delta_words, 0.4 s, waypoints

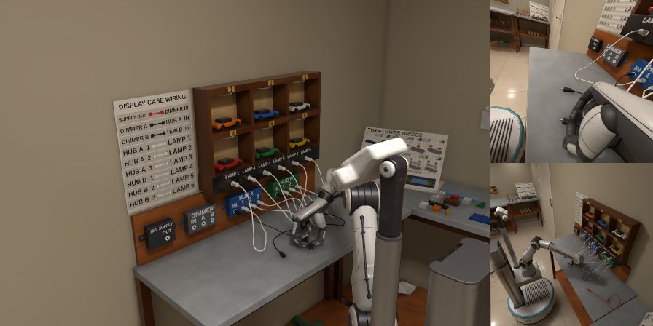R 219 832 1478, 2 94 -33, -100 0 -8, 0, tips 24 52 154, 26 80 157, 9 64 89, -14 61 79, -32 60 73. Base. Camera 835, -1 31 95, 100 4 0

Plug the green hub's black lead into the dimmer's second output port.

R right 3 up 60 tipnear 1 cw 9t502517492i503484491m500500500r500500500l501500499
